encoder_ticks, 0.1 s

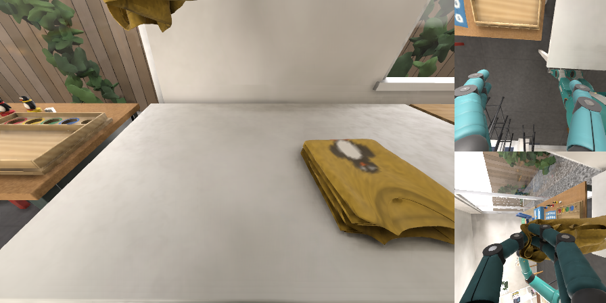R joints 123 51 -55 68 -58 61 -18, 512 40 704, 35 86 -36, 0 -39 -92, 0, tips 0 -8 146, 12 5 146, -12 5 147. L joints 46 113 -16 103 -63 104 -70, 322 466 381, 0 0 -100, 0 -100 0, 126, tips 0 75 145, 12 -74 147, -12 -74 147. Torso joints 481. Base. Head 0 38. Camera 194 0 268, 79 0 -61, 0 -100 0
3449,2629,1421,2823,1387,2739,1842,0,0,-8,146,12,5,146,-12,5,147,2570,3335,1860,3224,1329,3235,1248,126,0,75,145,12,-74,147,-12,-74,147,481,0,0,2048,2048,2480

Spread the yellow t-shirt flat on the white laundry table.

3453,2629,1421,2820,1384,2737,1846,0,0,19,129,12,-15,136,-12,-16,136,2570,3336,1860,3224,1330,3235,1248,126,0,75,145,12,-74,147,-12,-74,147,481,0,0,2048,2049,2479
